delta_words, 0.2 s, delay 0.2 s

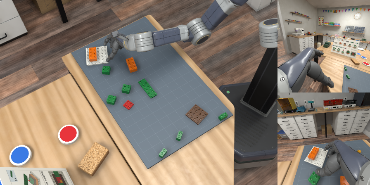R -177 1055 858, -62 77 -12, -18 1 98, 50, tips 15 2 124, 15 91 125, 6 44 74, -10 41 64, -22 39 58. L 406 839 480, -76 64 -4, 21 30 93, 96, tips 15 12 123, 21 -106 124, 4 -106 125, -13 -107 122, -28 -104 102. Base. Camera 1125, -3 85 52, 100 4 0

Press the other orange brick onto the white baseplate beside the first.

R right 76 up 4 near 26 ccw 5 tipleft 2 close 1t500500500i500500500m500500499r500499502l501500501 L right 0 B500500500
